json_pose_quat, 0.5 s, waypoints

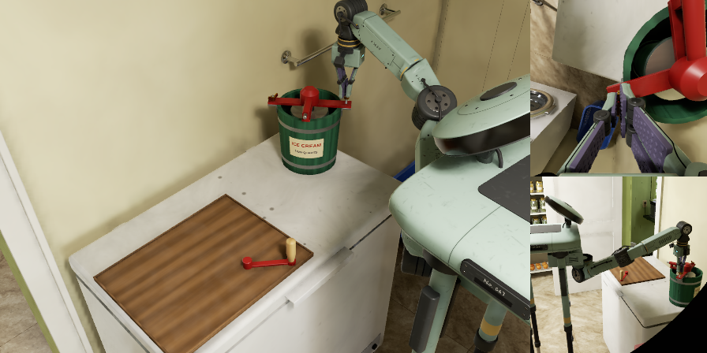R 769 -247 265, 0 0 -100, 89 45 0, 3. Base. Camera -250 749 1067, 65 -44 -62, -59 -81 -4
{"arm": {"position": [0.769, -0.247, 0.265], "rotation": [0.003, -0.524, -0.852, -0.001], "gripper": 0.003}, "base": [0.000, 0.000, 0.000]}

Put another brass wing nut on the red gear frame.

{"arm": {"position": [0.768, -0.246, 0.252], "rotation": [0.003, -0.525, -0.851, -0.001], "gripper": 0.000}}
